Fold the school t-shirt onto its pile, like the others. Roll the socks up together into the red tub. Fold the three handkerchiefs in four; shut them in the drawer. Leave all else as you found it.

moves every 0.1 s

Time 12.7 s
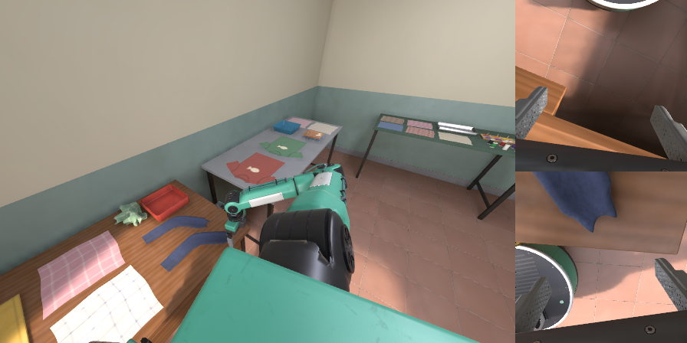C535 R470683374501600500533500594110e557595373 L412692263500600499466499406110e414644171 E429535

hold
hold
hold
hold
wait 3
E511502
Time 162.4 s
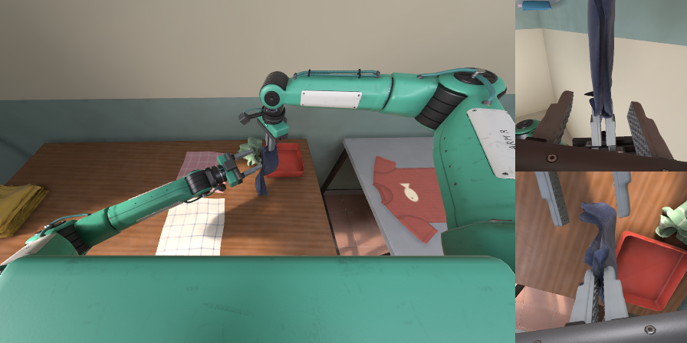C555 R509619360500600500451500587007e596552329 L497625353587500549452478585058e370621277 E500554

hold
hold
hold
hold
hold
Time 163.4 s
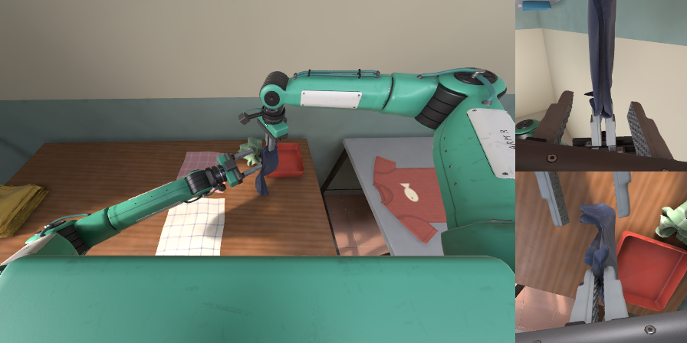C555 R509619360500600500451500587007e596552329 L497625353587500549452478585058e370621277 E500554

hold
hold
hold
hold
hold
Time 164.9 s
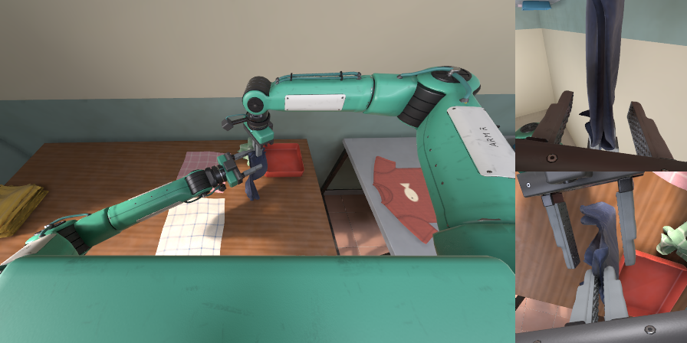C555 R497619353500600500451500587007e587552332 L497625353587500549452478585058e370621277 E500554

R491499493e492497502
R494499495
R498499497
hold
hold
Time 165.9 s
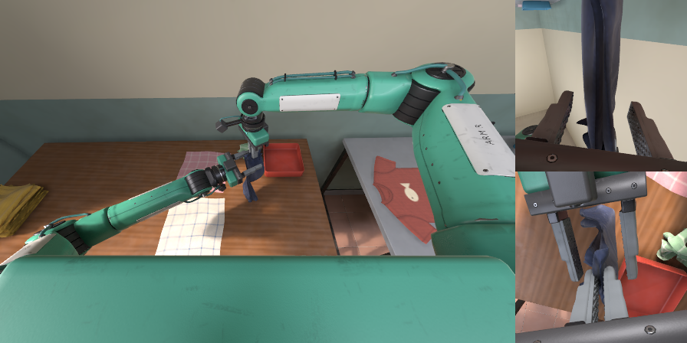C555 R494618351500600500451500587007e585551333 L497624353587500549452478585058e370621277 E500554

hold
hold
hold
hold
hold
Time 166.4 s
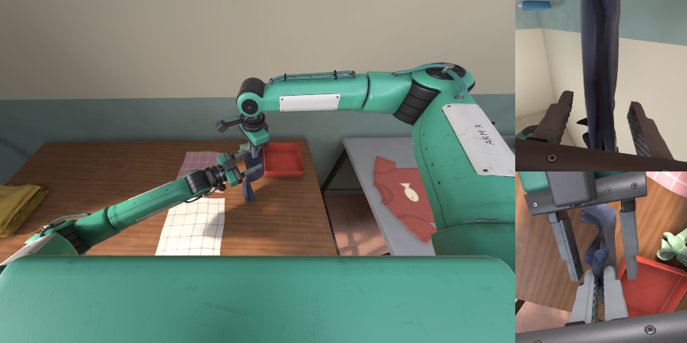C555 R494618351500600500451500587007e585551333 L497624353587500549452478585058e370621277 E500554

hold
hold
hold
hold
L501499499500500500472
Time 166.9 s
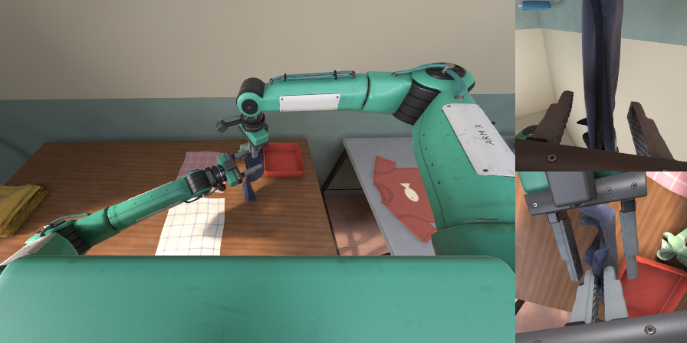C555 R494618351500600500451500587007e585551333 L497624353587500549452478585058e370621277 E500554

hold
hold
hold
L501499499500500500470
hold
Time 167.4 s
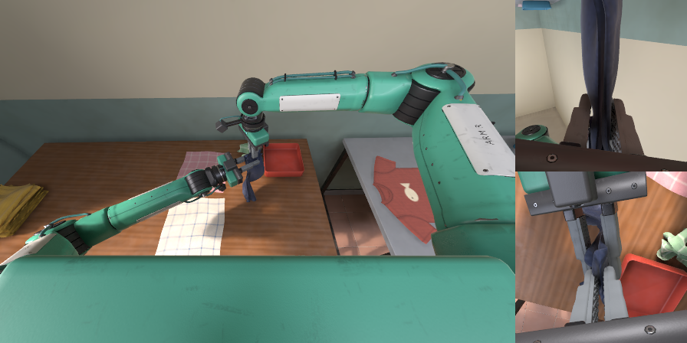C555 R494618351500600500451500587007e585551333 L497624353587500549452478585010e370621277 E500554

hold
hold
hold
hold
hold
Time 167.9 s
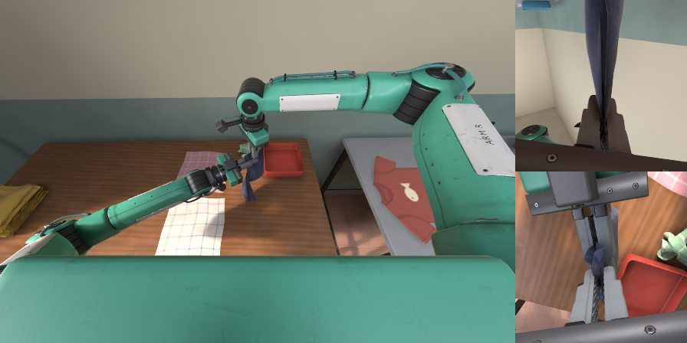C555 R494618351500600500451500587007e585551333 L497624353587500549452478585004e370621277 E500554

hold
hold
hold
hold
hold
hold
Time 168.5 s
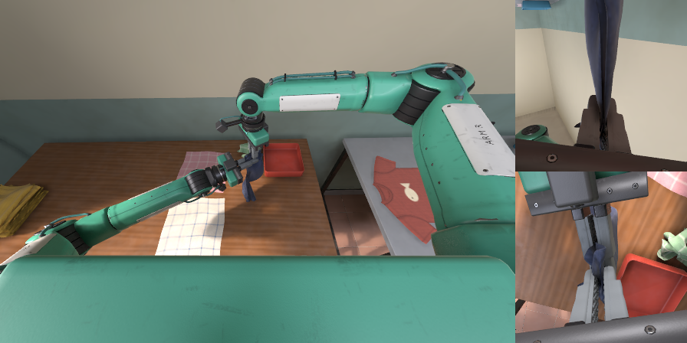C555 R494618351500600500451500587007e585551333 L497624353587500549452478585004e370621277 E500554

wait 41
R501498499500500500520
R501497500
R503493501500500500533
R507487502
R512482505501500500507
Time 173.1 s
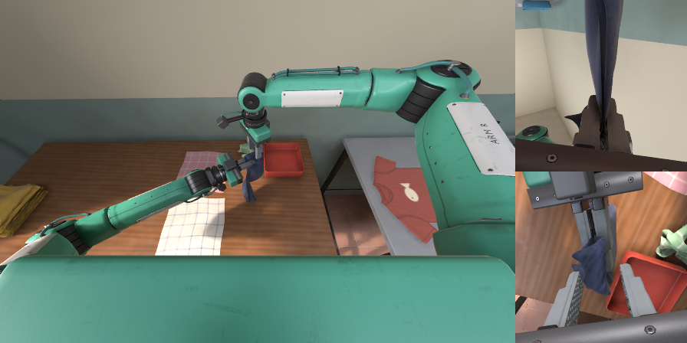C555 R496615352500600500451500587047e586550332 L497624353587500549452478585004e370621277 E500554

R517482508
R522487510500500500506
R525494512
R525500512500500500505
R524502512
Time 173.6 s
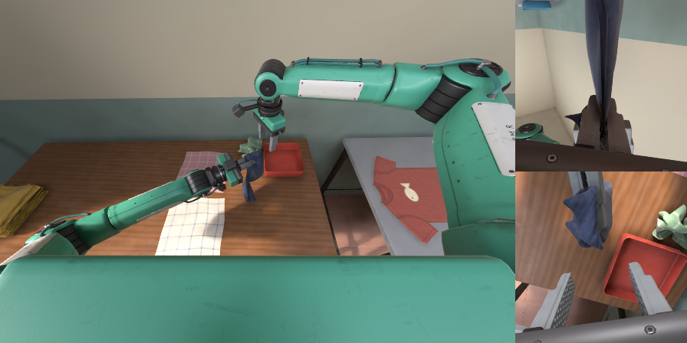C555 R507611358500600500451500587058e594548329 L497624353587500549452478585004e370621277 E500554

R520502510
R514501507e508501497
R509501503e505499498
hold
hold
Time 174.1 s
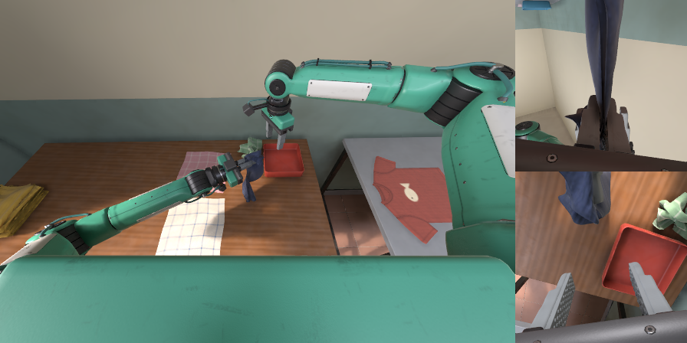C555 R513612361500600500451500587058e599549328 L497625353587500549452478585004e370621277 E500554

hold
hold
L500499498486500492500
L500499498471500484500
L500499499464500480500
L501499499464500480500
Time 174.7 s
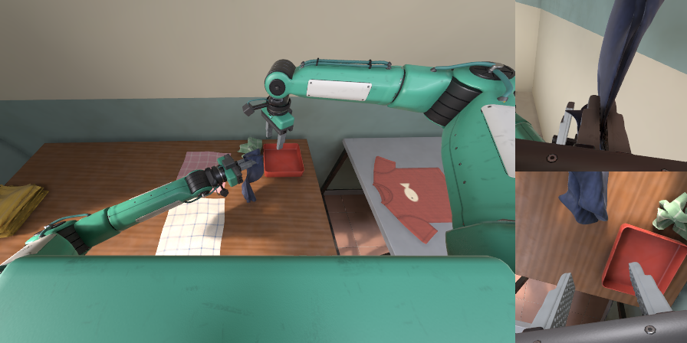C555 R513612361500600500451500587058e599548328 L497625353587500549452516586004e370621277 E500554

L501499499464500480500
L501499499464500480500
L500499499464500480500
L500499499464500480500
L501499499465500480500
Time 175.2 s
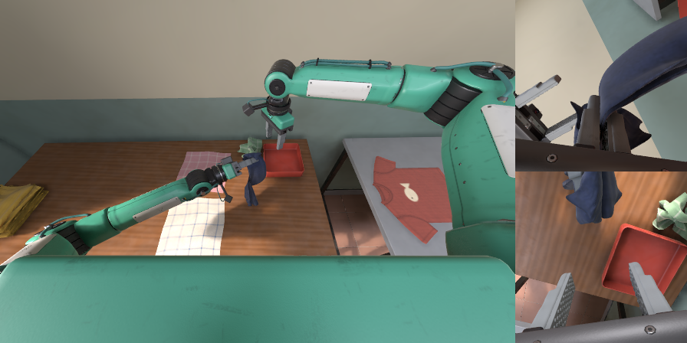C555 R512612361500600500451500587058e599548328 L497625353587501549467574558004e370621277 E500554

L501499498465500480500
L501499498464500480500
L501499498464500480500
L501499499464500479500
L501499499465500479500e499496504
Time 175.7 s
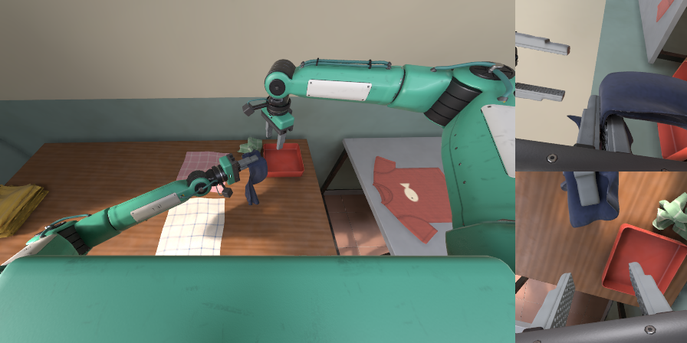C555 R512612361500600500451500587058e599548328 L497625353587500549504600492004e370620277 E500554

L500499499465500480500e506511493
L502498498464500480500e516528479
L501497497461500478500e525537470
L501498498462500479500e523531474
L500499499464500480500
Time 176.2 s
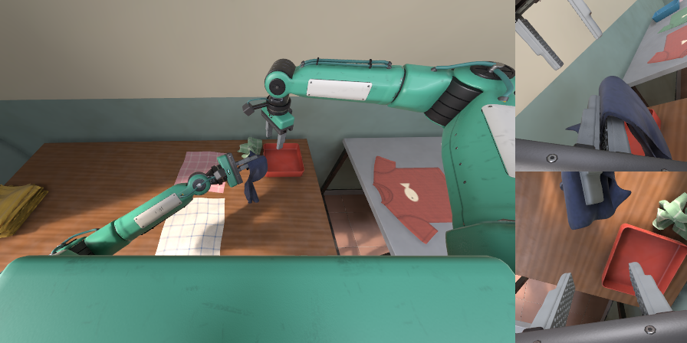C555 R512612361500600500451500587058e599548328 L497625353587501549536567435004e377632268 E500554

L500499500466500481500
R500500500 L500500499479500488500
L501499499492500495500
hold
hold
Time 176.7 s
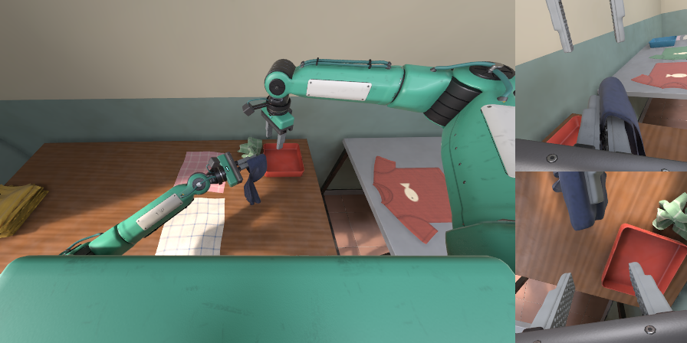C555 R512612361500600500451500587058e599548328 L497625353587500549545536418004e379634266 E500554

hold
hold
hold
hold
hold
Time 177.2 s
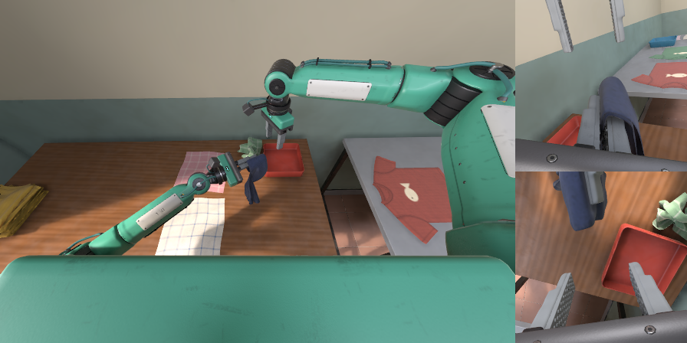C555 R512612361500600500451500587058e599548328 L497625353587500549545536418004e379634266 E500554

hold
hold
hold
hold
hold
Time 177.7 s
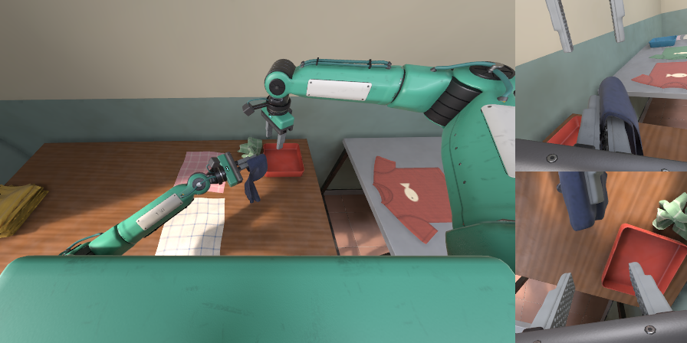C555 R512612361500600500451500587058e599548328 L497625353587500549545536419004e379634266 E500554

hold
hold
hold
hold
hold
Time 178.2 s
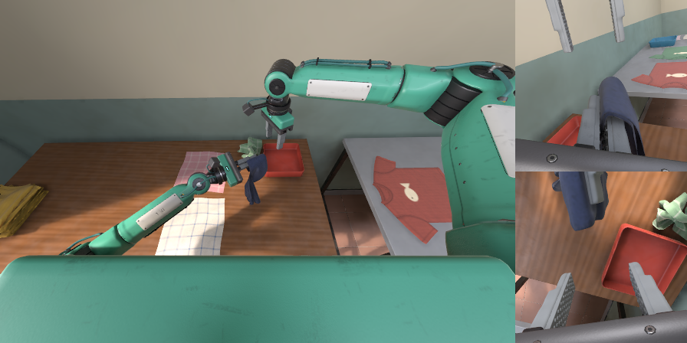C555 R512612361500600500451500587058e599548328 L497625353587500549545536419004e379634266 E500554

hold
hold
hold
hold
hold
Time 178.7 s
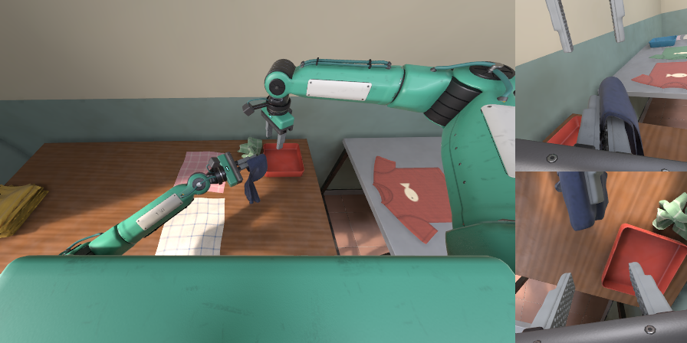C555 R512612361500600500451500587058e599548328 L497625353587500549545536419004e379634266 E500554

hold
hold
hold
hold
hold
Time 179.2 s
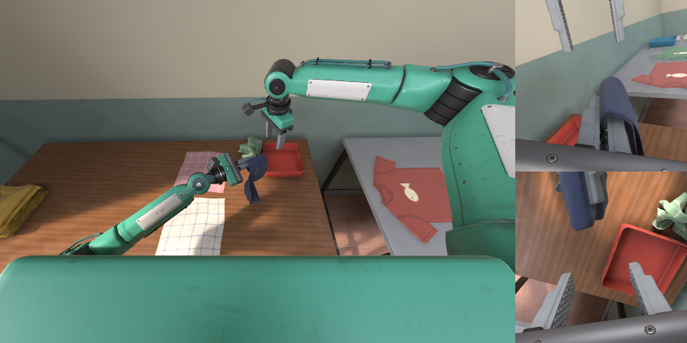C555 R512612361500600500451500587058e599548328 L497625353587500549545536419004e379634266 E500554

hold
hold
hold
hold
hold
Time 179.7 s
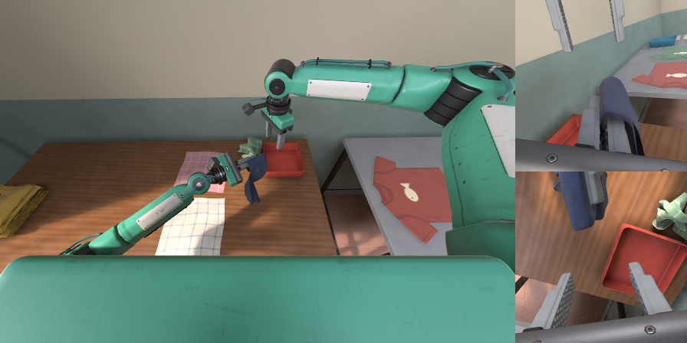C555 R512612361500600500451500587058e599548328 L497625353587500549545536419004e379634266 E500554

hold
L501499498498500499500
L501498498495500496500
L502496497490501493500e499498504
L503495496485502490500e497496506
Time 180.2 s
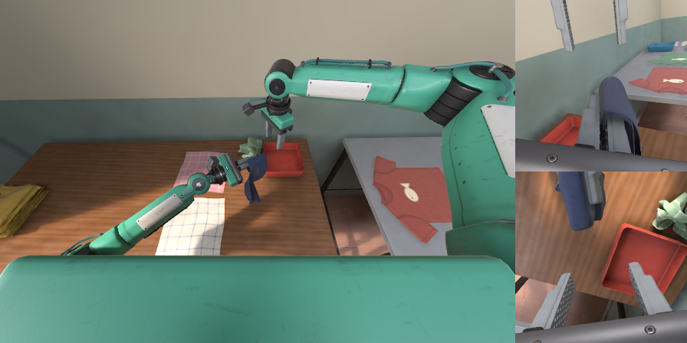C555 R512612361500600500451500587058e599548328 L497624353588499548547528416004e379634266 E500554

L503494496479502487500e498496506
L503494496474503484500e499497505
L503492496470503481500e498496506
L502493496466503479500e497495506
L502493496462504477500e497495506
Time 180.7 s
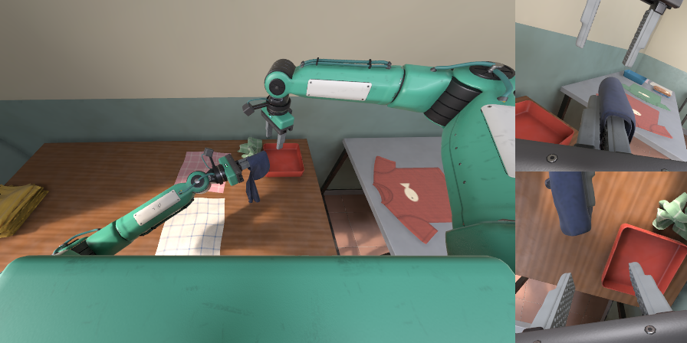C555 R512612361500600500451500587058e599548328 L498621351589495545542471414004e377631269 E500554

L502493497459504476500e497495507
L502494498456504475500e497494508
L500495500454504475500e496493508
L499497501453504475500e496493507
L499499501452504475500
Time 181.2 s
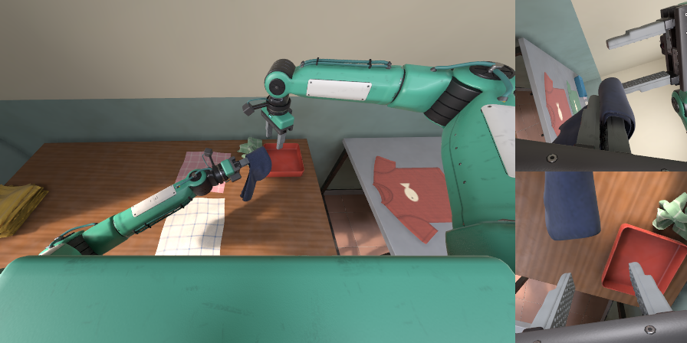C555 R512612361500600500451500587058e599548328 L498619351589491545509407465004e374627272 E500554

L499501501452503476500
L498502502453503477500
L498504501454503478500
L498505502457502480500
L499505501460501482500
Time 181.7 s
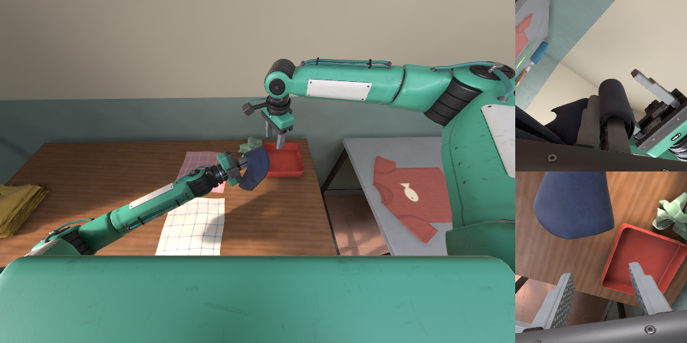C555 R512612361500600500451500587058e599548328 L497621353588494548469416545004e372624275 E500554

L499506500464501484500
L499505500468501486500
L499505500473501488500
L499504499479500491500
L500503499485500494500
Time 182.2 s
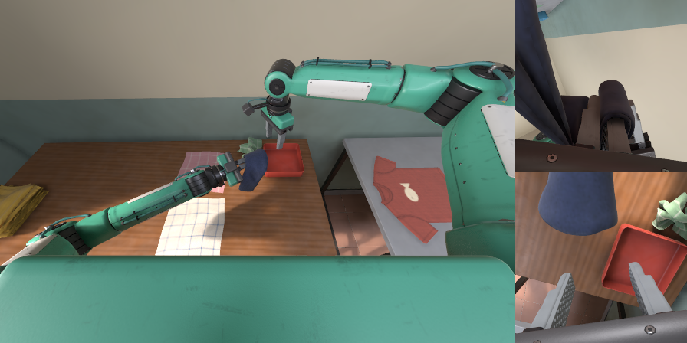C555 R512612361500600500451500587058e599548328 L497624353587499549455461580004e370621276 E500554

L501501499491500496500
L501500499496500498500
hold
hold
hold
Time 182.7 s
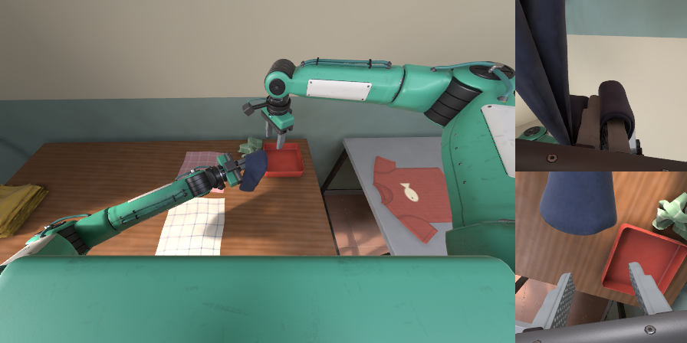C555 R512612361500600500451500587058e599548328 L497625353587500549453469583004e370621277 E500554

L500499499
hold
hold
hold
hold
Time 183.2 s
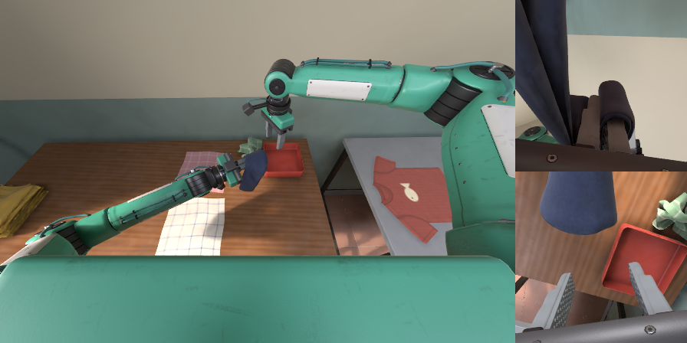C555 R512612361500600500451500587058e599548328 L497625353587500549453469583004e370621277 E500554

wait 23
L501499499499500500500
L502499498497501499500
L504500497494502499500
L506501496490503498500
L508502495485504498500
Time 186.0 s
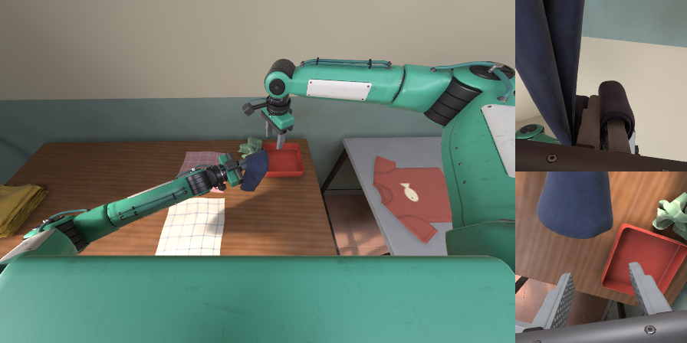C555 R512612361500600500451500587058e599548328 L498625352589503546455480587004e370618280 E500554

L508504494479503497500
L506505494472502496500
L505506494464501495500
L502507495458499495500
L500509495455497494500
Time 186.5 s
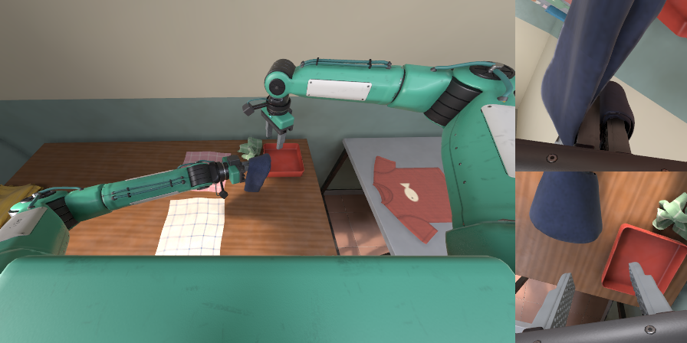C555 R512612361500600500451500587058e599548328 L501629350590521538456537582004e367605291 E500554

L498509496454495493500
L496508497455493492500
L494507498457492491500
L492508500461491491500
L489508502466490491500
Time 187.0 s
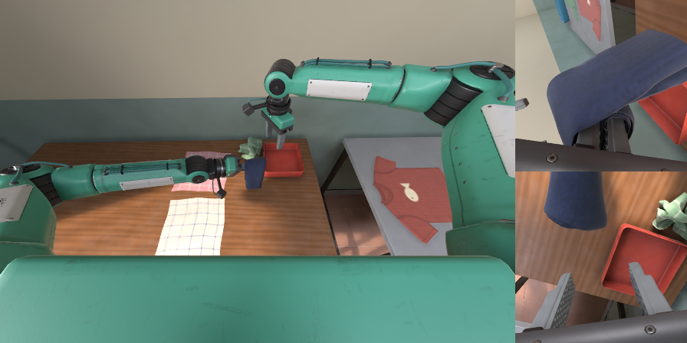C555 R512612361500600500451500587058e599548328 L498633350590533530458585532004e365589300 E500554

L487507503472490491500
L487505503479490492500
L490503502487492495500
L496502499493496498500
L500499499498499499500
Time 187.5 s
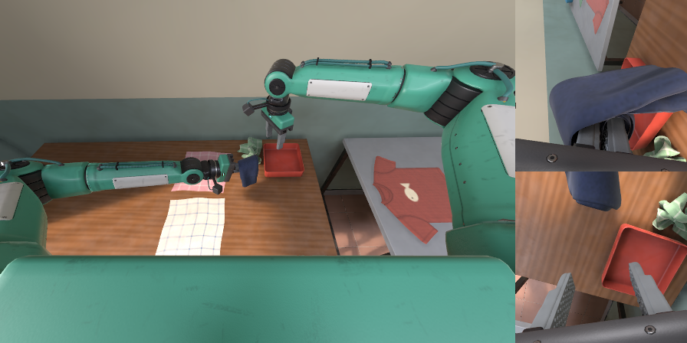C555 R513612361500600500451500587058e599548328 L492636352589533532467594496004e363585299 E500554

hold
hold
hold
hold
hold
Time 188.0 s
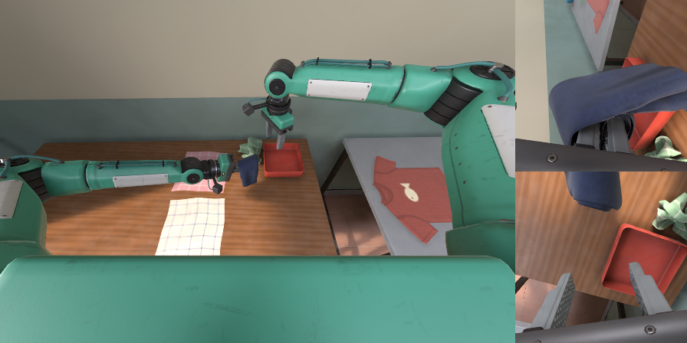C555 R512612361500600500451500587058e599548327 L492636352589532532467594496004e363583300 E500554

L502499497
hold
hold
hold
hold
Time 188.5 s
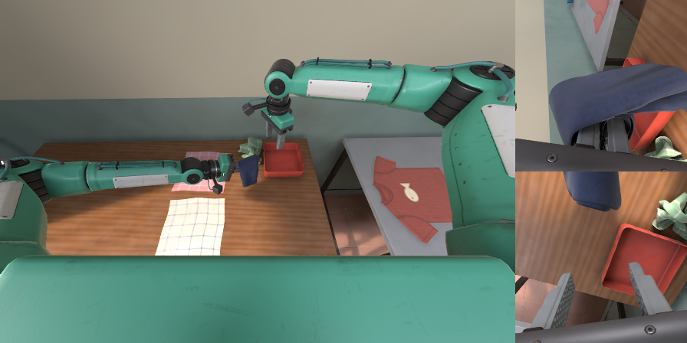C555 R512612361500600500451500587058e599548327 L492636352589532532467594496004e363584300 E500554

hold
hold
hold
hold
L502499498488495496500
L502499498475491491500e501501500
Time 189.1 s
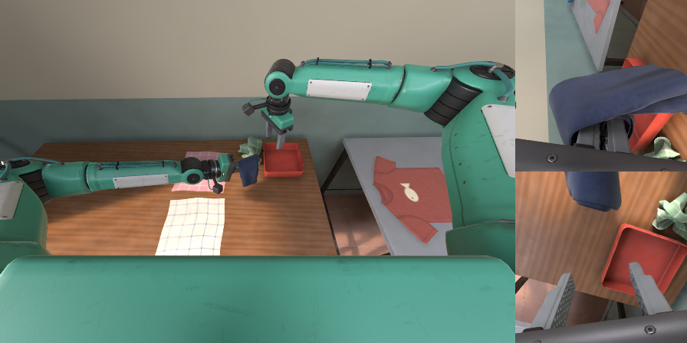C555 R512612361500600500451500587058e599548327 L492636352589533532469595490004e363586299 E500554

L501499497469489489500
L502498499469489489500
R501499499 L502498499469489489500e501507497
L502499498470489489500
L501498497469488488500
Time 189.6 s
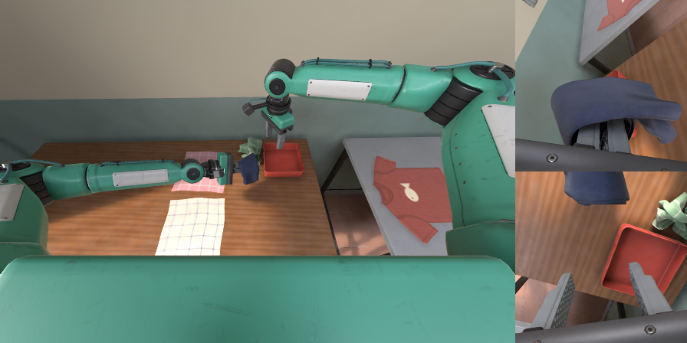C555 R512612361500600500451500587058e599548327 L492636352589533532494578437004e363586299 E500554

L502498497469488489500
L502498498469489489500
L502499498469489489500
L500499499469489489500
L501499499470489489500
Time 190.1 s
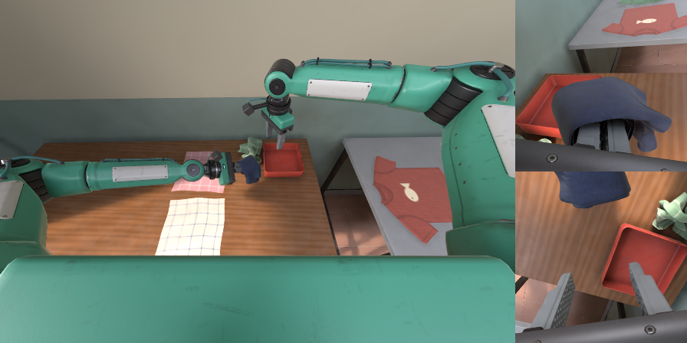C555 R512612361500600500451500587058e599548327 L492636351589533532522530407004e363584300 E500554

L501499499470489489500
L501499498470489489500
L500499498469489489500
L500499499469489489500
L501499499470489489500
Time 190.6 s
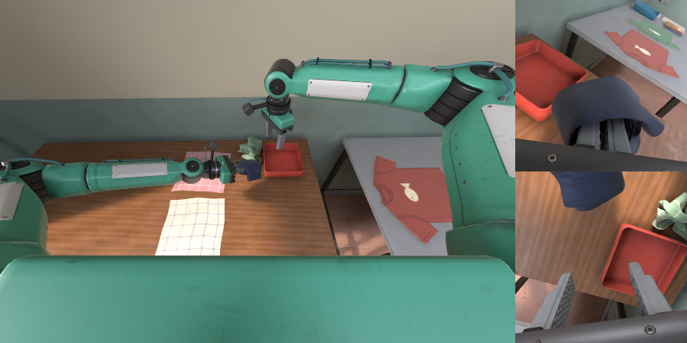C555 R512612361500600500451500587058e599548327 L492636351589532532541472413004e363585299 E500554

L501499499470489489500
L501499499470489489500
L500499499471489490500
L500499499482493494500
L501498499493498498500
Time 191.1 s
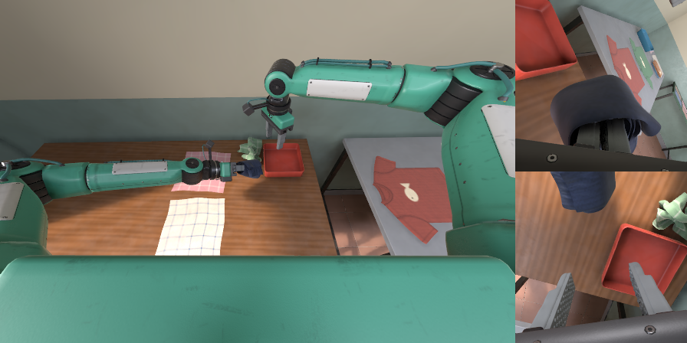C555 R512612361500600500451500587058e599548327 L492636351589532532546429446004e363585299 E500554

L501499499
L501499499500500500500
hold
hold
hold
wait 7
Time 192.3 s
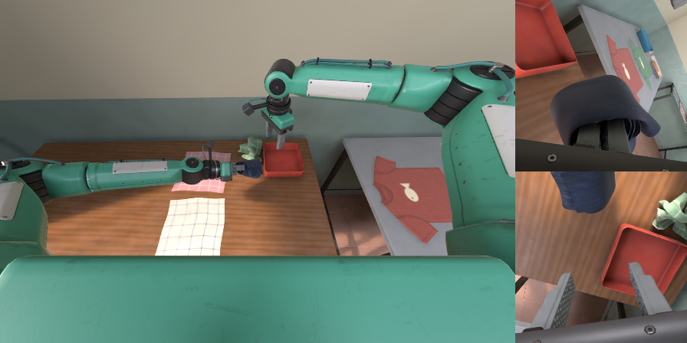C555 R512612361500600500451500587058e599548327 L492636351589533532545429446004e363585300 E500554

R501499499500500501504
R500501498499501502500 L500499499502500500500
R499503496499502503508 L501499499503501501500
R497506495498503505500 L501499499506502502500
R496508493497504507507 L501499499509503504500
